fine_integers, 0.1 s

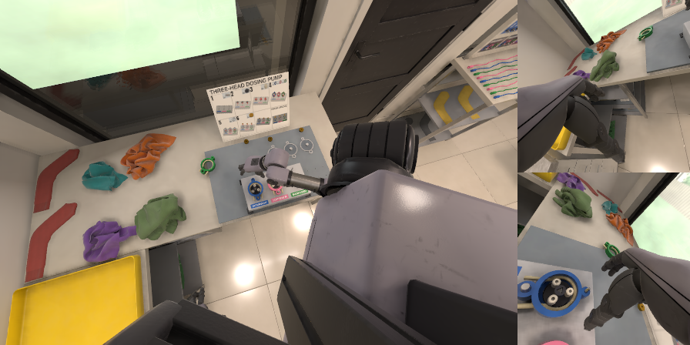R 291 -284 924, 0 1 -100, 99 13 0, 91, tips 15 -6 125, 25 100 126, 5 99 125, -11 40 66, -27 37 59. L 250 240 1022, 0 0 -100, -94 34 0, 96, tips 15 12 123, 26 -105 124, 5 -106 125, -16 -106 122, -40 -102 103. Base. Camera 177 -49 1732, 10 -30 -95, -94 -33 0
29067,-28380,92410,-20716,-23493,-74,9067,1503,-627,12476,2533,9959,12558,500,9921,12542,-1130,3999,6586,-2697,3725,5916,24987,23983,102236,-18014,25718,75,9600,1503,1199,12308,2592,-10543,12444,500,-10620,12530,-1612,-10634,12168,-3972,-10203,10318,0,0,0

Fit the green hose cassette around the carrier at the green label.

34287,-28315,91143,-20629,-23612,-37,9042,1517,-623,12479,2514,9954,12560,500,9941,12541,-1133,3986,6579,-2736,3761,5859,24973,23997,102227,-18019,25731,72,9600,1500,1195,12310,2592,-10540,12445,500,-10617,12531,-1612,-10633,12168,-3972,-10201,10319,-18,-4,0
